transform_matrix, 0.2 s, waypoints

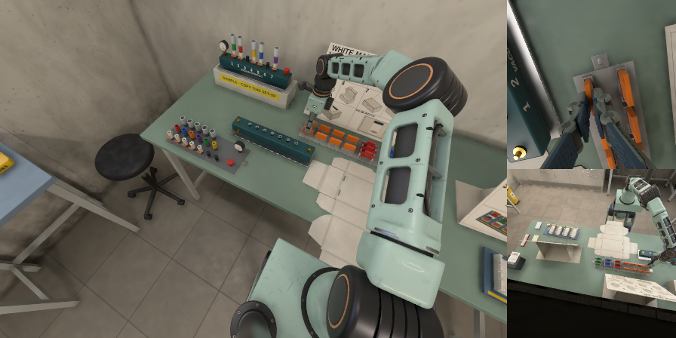R 622 243 50, -1 -1 -100, 100 -1 -1, 7. Base. Camera -20 168 701, 45 25 -86, 48 -88 0
matrix: 0.008 1.000 -0.008 0.622 1.000 -0.008 -0.007 0.243 -0.007 -0.008 -1.000 0.050; gripper: 0.007
base: 0.000 0.000 0.000

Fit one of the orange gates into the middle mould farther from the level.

matrix: 0.008 1.000 -0.007 0.621 1.000 -0.008 -0.006 0.237 -0.006 -0.007 -1.000 0.081; gripper: 0.000
